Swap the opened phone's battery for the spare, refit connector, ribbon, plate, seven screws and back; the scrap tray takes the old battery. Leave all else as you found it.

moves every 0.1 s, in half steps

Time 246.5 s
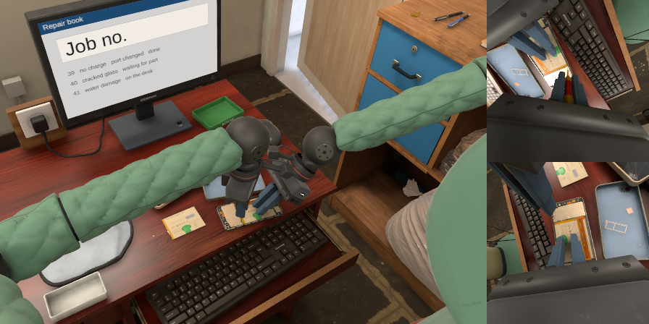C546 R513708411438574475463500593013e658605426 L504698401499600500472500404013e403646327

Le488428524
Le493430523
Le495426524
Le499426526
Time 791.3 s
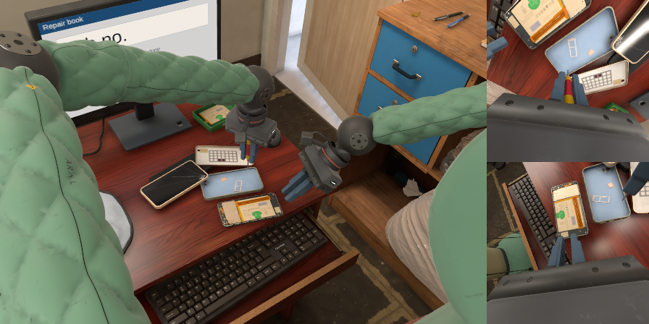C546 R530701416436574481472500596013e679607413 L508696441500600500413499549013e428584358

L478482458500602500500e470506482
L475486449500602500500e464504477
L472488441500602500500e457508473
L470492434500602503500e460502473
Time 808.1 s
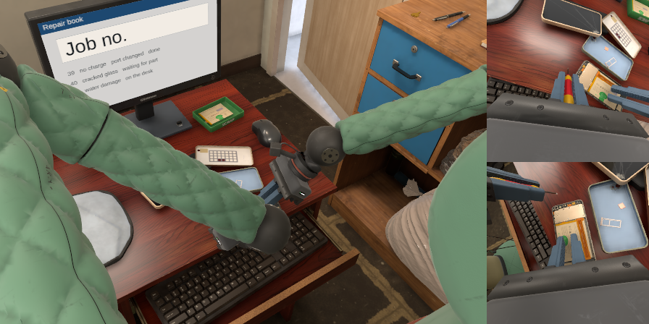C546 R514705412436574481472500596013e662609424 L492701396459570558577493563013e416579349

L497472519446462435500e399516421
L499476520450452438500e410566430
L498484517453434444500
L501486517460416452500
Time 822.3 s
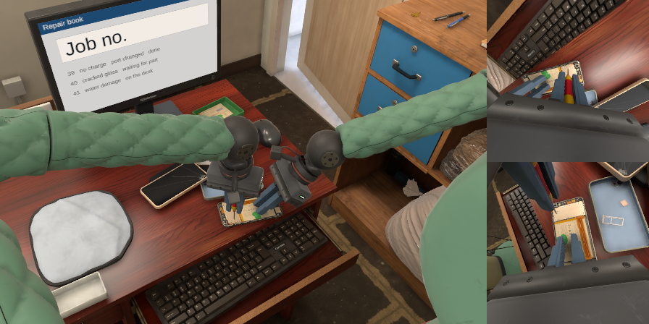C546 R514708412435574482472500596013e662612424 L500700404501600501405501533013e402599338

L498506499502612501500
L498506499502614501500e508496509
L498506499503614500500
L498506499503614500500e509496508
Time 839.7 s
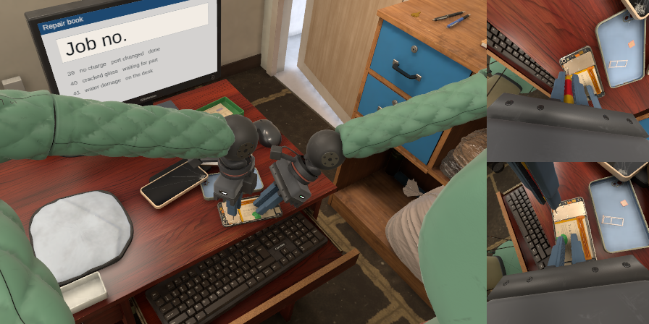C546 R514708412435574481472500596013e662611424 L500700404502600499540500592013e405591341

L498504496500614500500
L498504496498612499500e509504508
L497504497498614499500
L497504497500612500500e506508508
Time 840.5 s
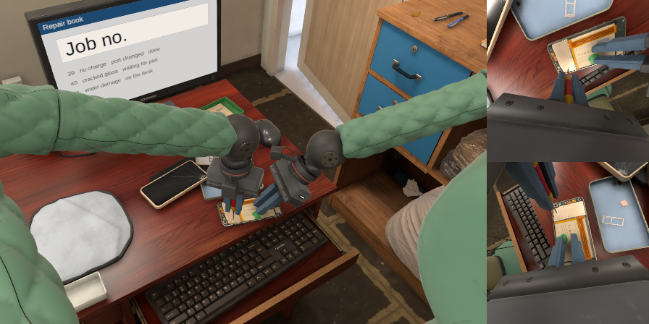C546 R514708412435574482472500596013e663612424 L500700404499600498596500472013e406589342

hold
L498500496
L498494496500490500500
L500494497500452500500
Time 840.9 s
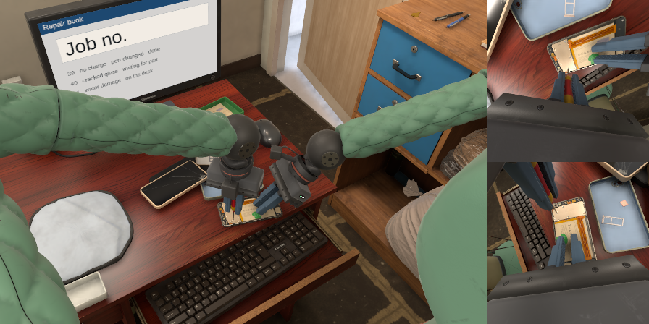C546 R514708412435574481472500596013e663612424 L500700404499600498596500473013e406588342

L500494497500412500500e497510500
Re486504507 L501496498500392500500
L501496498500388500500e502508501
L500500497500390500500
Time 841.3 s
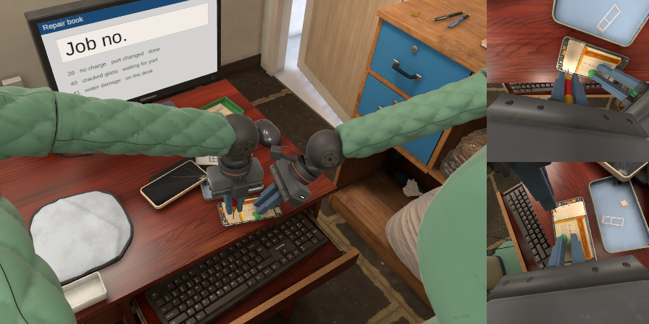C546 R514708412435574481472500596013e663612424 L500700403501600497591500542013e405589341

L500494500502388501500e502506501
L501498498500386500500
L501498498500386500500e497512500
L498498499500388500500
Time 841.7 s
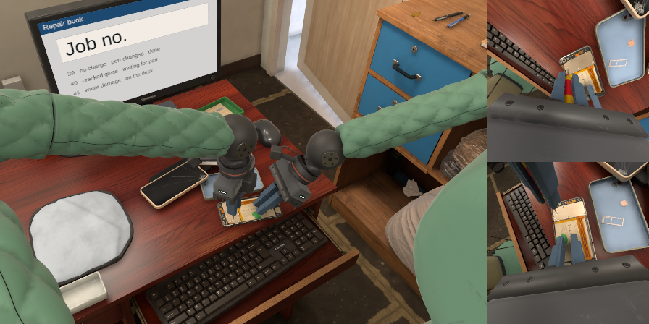C546 R514708412435574481472500596013e663611424 L500699404502600499531500595013e404590340

L498498499500388500500e502508501
L498500499500386500500
L500496500500386500500e500510503
Re482498508 L498496499500386500500
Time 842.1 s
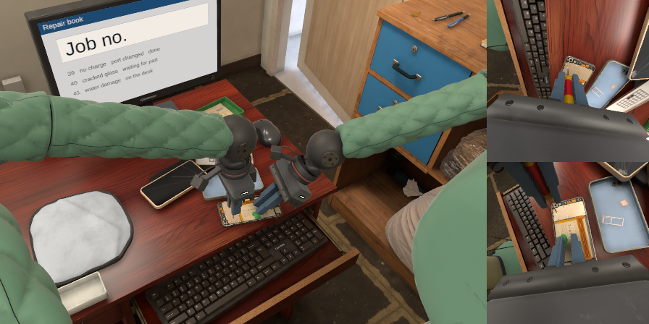C546 R514708412435574481472500596013e662611424 L500699404502600501451500587013e404591340

L497498497500388500500e505512504
L498500496500388500500
L498494499500390500500e502512504
Re483504507 L498498499500386500500
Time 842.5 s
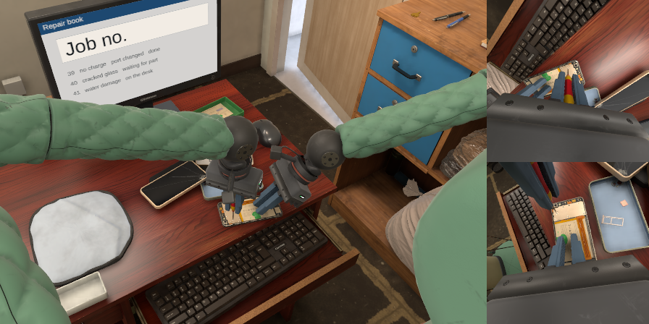C546 R514708412435574481472500596013e662611424 L500699404501600502403500524013e403592340

L498498499500388500500e506514505
L498502496500388500500
R501510496 L498494499500386500500e502514504
L498496499500388500500
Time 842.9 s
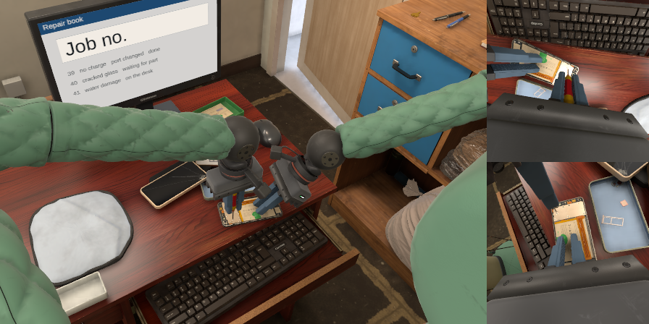C546 R514708412435573481472500596013e663612424 L499699404499600501416500445013e403594340

L500498497500388500500e505518504
L500502494500392500500
L500498497500428500500
L500498497500470500500
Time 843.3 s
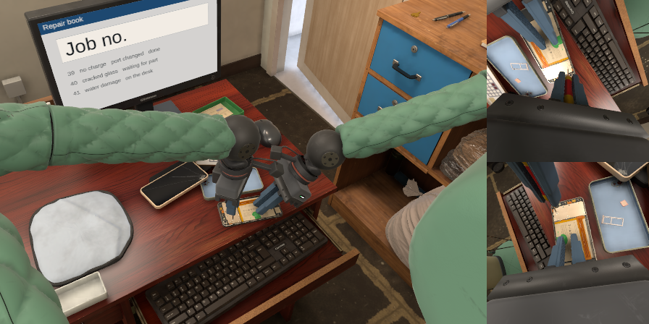C546 R514708412435573481472500596013e663612423 L499699404498600500472500404013e403597339

L500502497
L500500497502500501500
hold
L501500498
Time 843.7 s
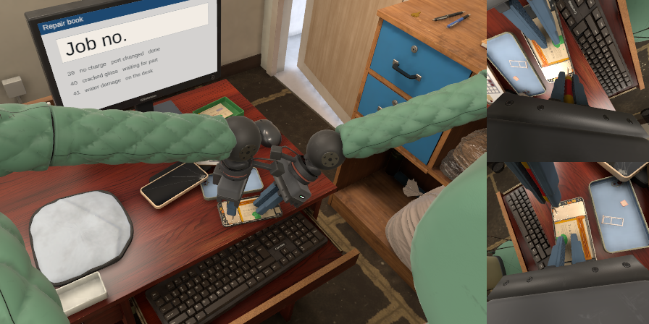C546 R514708412435573481472500596013e663612423 L499700404498600501475500403013e403597340

hold
hold
L498502499500500500500
hold
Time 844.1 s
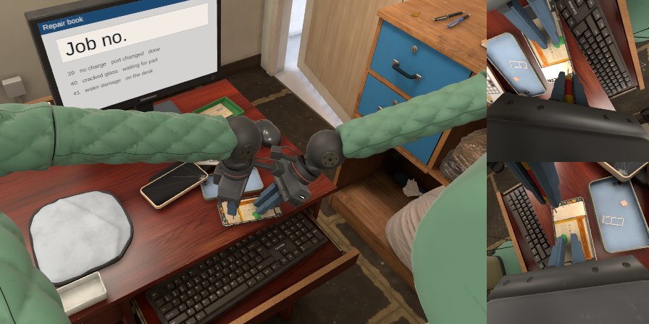C546 R514708412435573481472500596013e663612423 L500700404498600500475500403013e403597340

hold
L498502499500546500500
L498506499500592500500e506502505
L498506499500612500500
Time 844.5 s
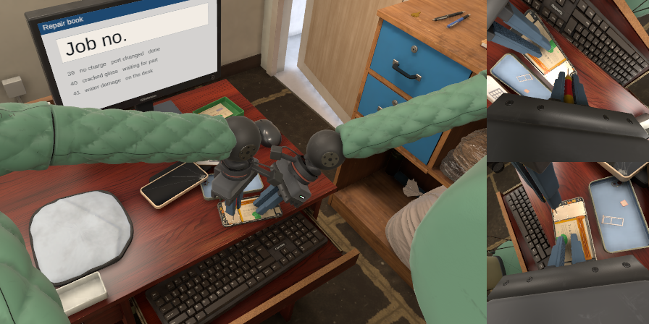C546 R514708412435573482472500596013e663612423 L500700404498600501438500421013e403596340

L498506499500614500500e506498505
L498506499500616500500
L500506497500612500500e508498507
L500506497502614501500
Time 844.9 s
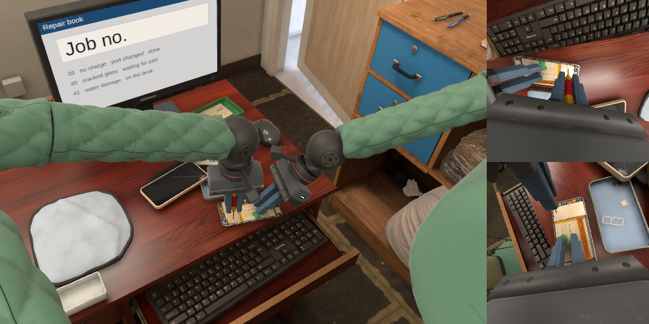C546 R514708412435573481472500596013e663613423 L500700404500600502400500492013e403594340

L500506497502614501500e508500507
L500506497500614500500
L500506497500614500500e506504505
Re485500508 L500506497500616500500
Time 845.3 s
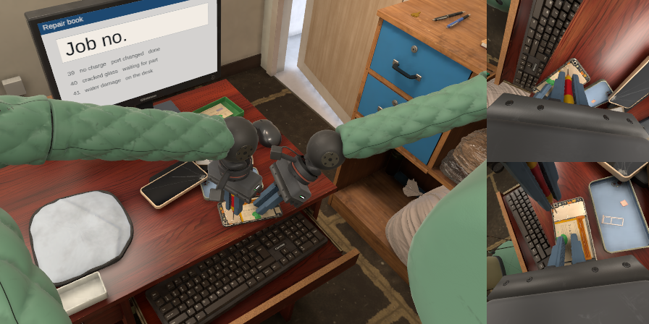C546 R514708412435573481472500596013e663613423 L500700404502600502426500568013e403593340

L500506497500616500500
L498506496500614500500e506506508
Re488506505 L498506496500614500500
L498506496500616500500
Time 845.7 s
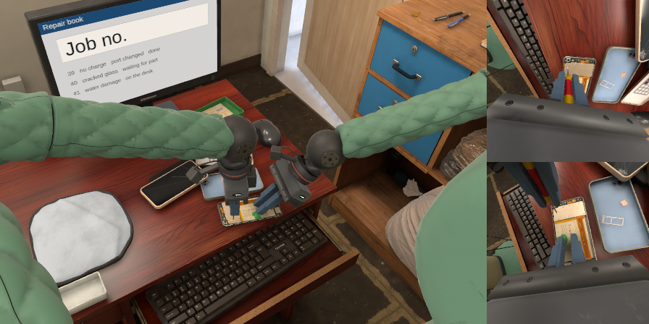C546 R514708412435573482472500596013e662611424 L500700404502600499500501600013e404591340

L498506496500616500500e508508507
L498506496500614500500
L498506496500612500500e509506508
L498506496500612500500
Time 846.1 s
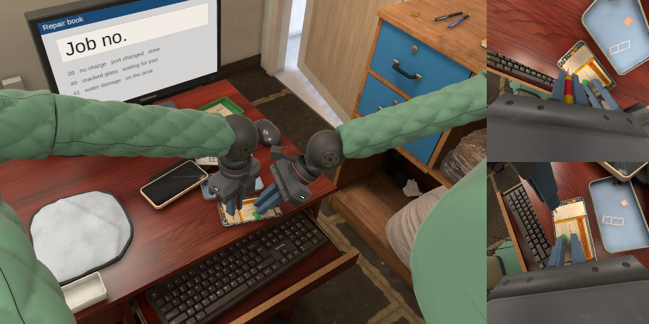C546 R514708412435573481472500596013e663612423 L500700404501600498566501575013e405591341

L498506496500612500500e506508508
Re483502507 L495506496500616500500
L495506496500614500500e508504507
L497504497500608500500
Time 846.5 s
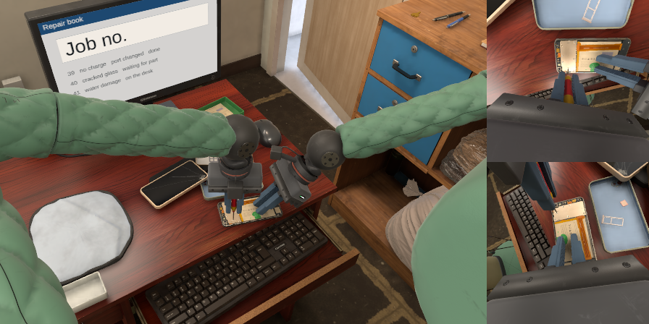C546 R514708412435573481472500596013e663612423 L500700404500600498600500492013e405590341

L497506497500572500500
L497506497499528502500
hold
hold
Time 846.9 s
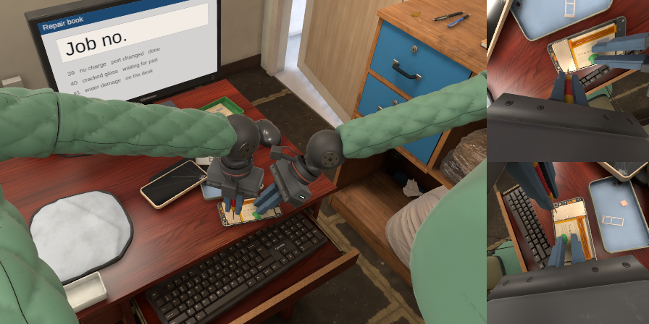C546 R514708412435573481472500596013e663613423 L500700404499600498596500471013e406590342

L498500496500500500500
L498494496500492500500e505500504
L498494496500454500500e505500504
L500494497500414500500
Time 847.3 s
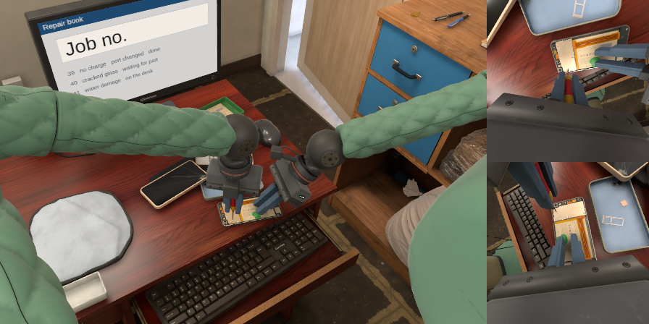C546 R514708412435573481472500596013e663613423 L499700404500600498600500493013e405589341

L501496498500392500500e500510503
L501496498500388500500
L501496498500386500500e505506504
L500500497500388500500
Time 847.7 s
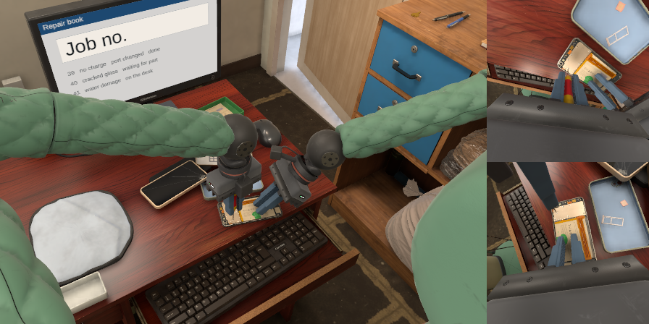C546 R514708412435573481472500596013e663612424 L500700404502600498574500568013e405590341

L500498500500388500500
L500496500500388500500e500510503
Re486504507 L498498499500388500500
L500498497500388500500e503506503
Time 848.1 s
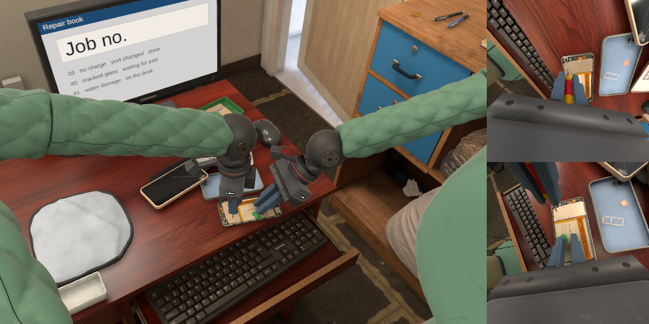C546 R514708412435573481472500596013e662611424 L500700404503600500500500600013e404590340

L500502497500388500500
L500494500500388500500e505506504
L498498499500388500500
L498498499500386500500e503512505
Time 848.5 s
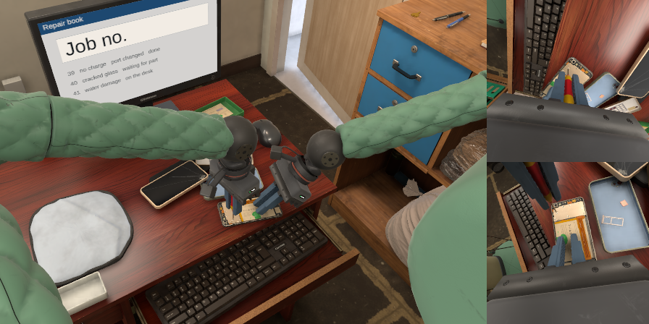C546 R514708412435573481472500596013e663613423 L500699404502600502427500568013e404591340

Re483504507 L498498499500388500500
L498498499500388500500e506512505
L498502496500386500500
L498494499500386500500e503510503
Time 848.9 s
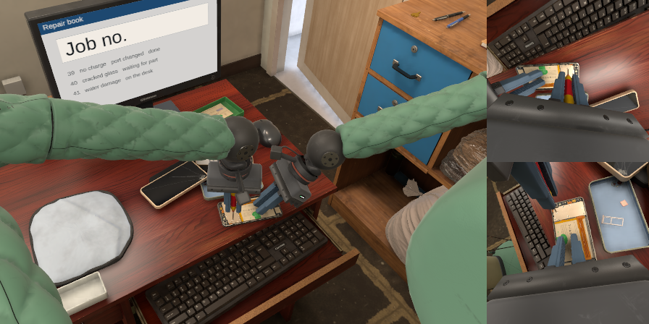C546 R514708412435573481472500596013e663613423 L500700404500600502400500494013e404592340

Re482498508 L497496497500390500500
L497498497500386500500
L498498499500388500500
L498502496500386500500e499524502
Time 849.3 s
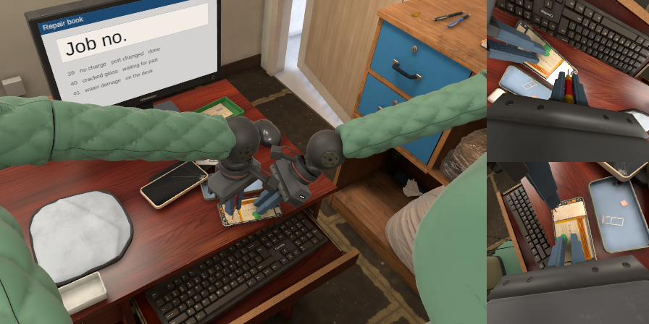C546 R514708412435573481472500596013e663612424 L499700404498600501429500429013e404593340

Re488510505 L500494497500392500500
L500498497500428500500e505512504
L501504496
L500498500502496501500
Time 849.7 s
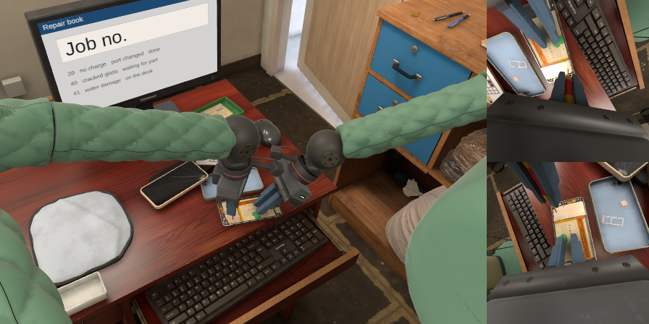C546 R514708412435573481472500596013e663613423 L499700404498600500474499403013e404595340

hold
L500500497
hold
L500502497500500500500
hold
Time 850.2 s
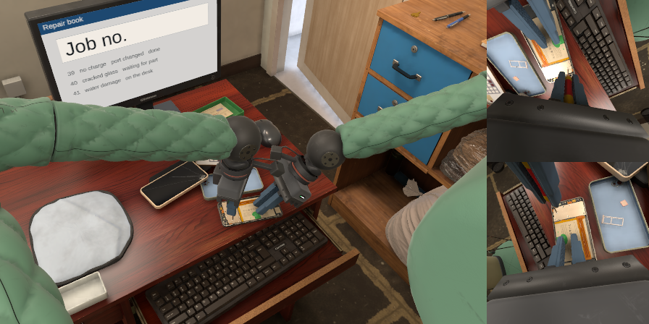C546 R514708412435573481472500596013e663613423 L499700404497600500474500403013e404594340

hold
hold
L498498499
L498496499500500497500
hold
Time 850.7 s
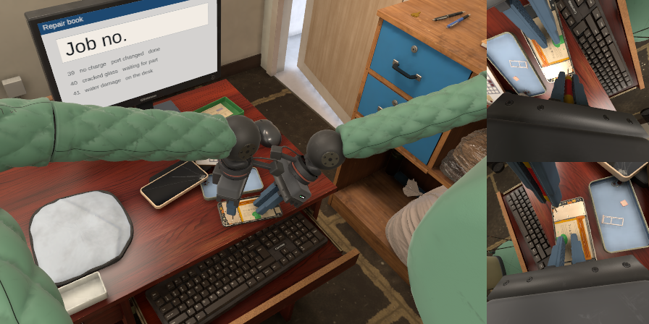C546 R514708412435573481472500596013e663613423 L499700404498600500475499403013e404595340

L500498497
L503500497502500501500
hold
L500500497
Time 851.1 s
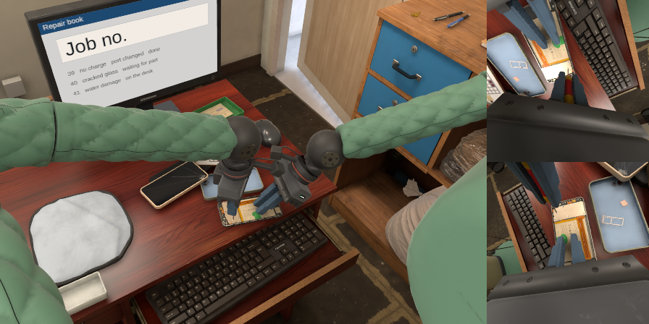C546 R514708412435573481472500596013e663613423 L500700404498600501475500403013e404595340

L498500499499500502500
hold
hold
hold
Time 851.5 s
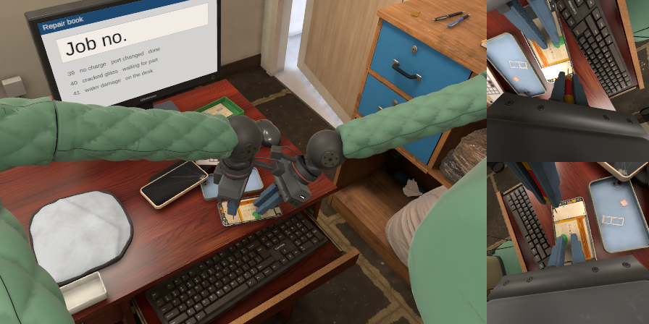C546 R514708412435573481472500596013e663613423 L500700404497600500475499403013e404595341

L498504499500546500500
L498506499501592498500e505504504
L498506499501610498500
L498506499500612500500e506502505
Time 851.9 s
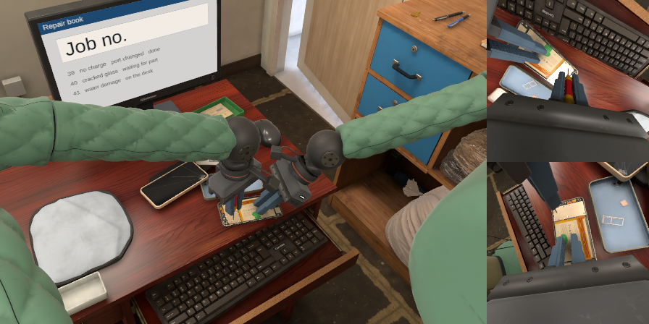C546 R514708412435573482472500596013e663613423 L500700404499600501430500429013e404594340

L500506497500614500500
L500506497500614500500e508502507
L500506497500614500500
L500506497499614502500e508504507
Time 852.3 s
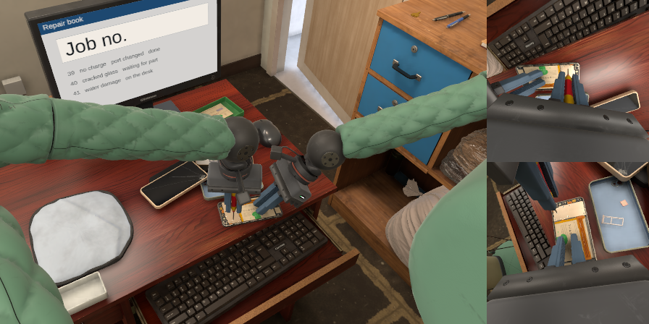C546 R514708412435573481472500596013e663613423 L500700404500600502400500503013e404592340

L500506497500614500500e508504507
L500506497500610500500
L500506497500610500500e505506507
L500506497500608500500
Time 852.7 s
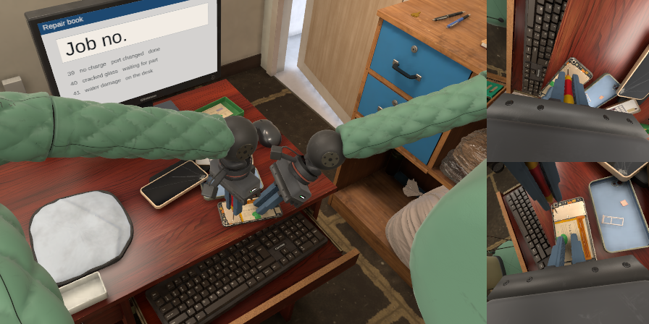C546 R514708412435574481472500596013e663613423 L500700404502600501440501580013e404591340

L500506497500596500500e508506507
L500506497502556501500
L500506497502520501500
hold
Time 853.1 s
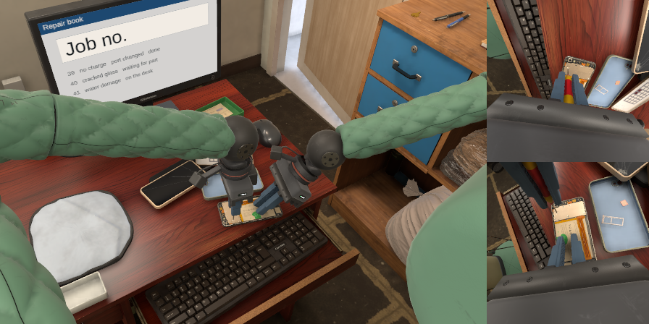C546 R514708412435573481472500596013e664614423 L500700404501600500472500596013e405590341

hold
hold
hold
L498506496500544500500
L498506496500588500500e503512505
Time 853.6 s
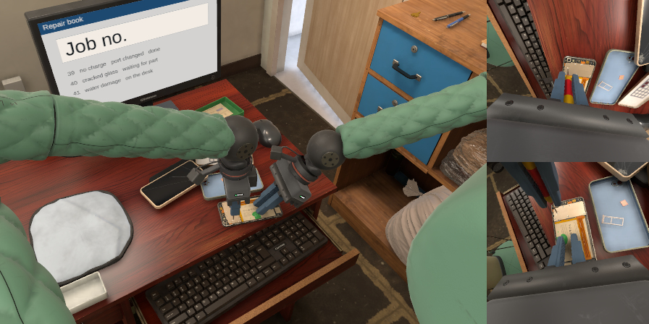C546 R514708412435573481472500596013e664614423 L500700404502600500492500600013e405591341

L498506496500606500500
L498506496500612500500e506508508
Re488510505 L498506496500612500500
L498506496500612500500e509508508
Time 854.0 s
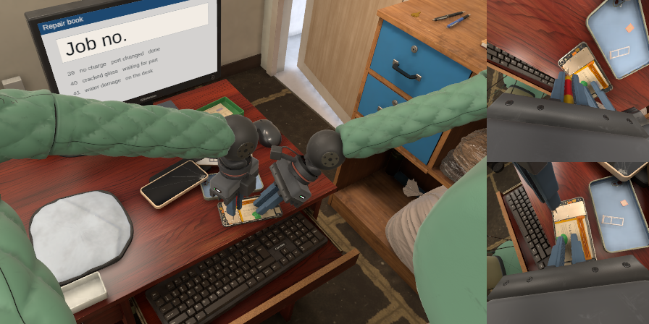C546 R514708412435574481472500596013e663612423 L500700404501600499559500581013e405590341

L498506496500584500500
L498506496500544500500
hold
hold
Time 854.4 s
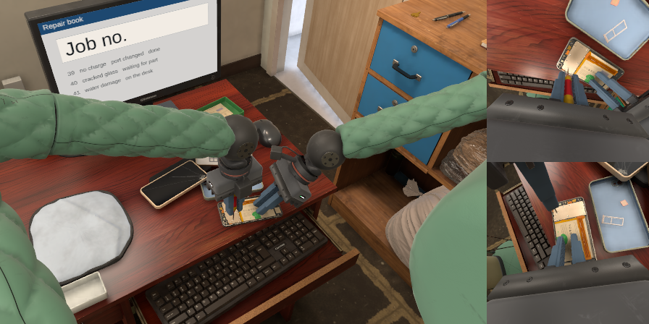C546 R514708412435574481472500596013e663613423 L500700404501600498585500553013e405590341

L500506497499508502500
L498506496499544502500e509508508
Re486504507 L497506497500586500500
L497506497500608500500
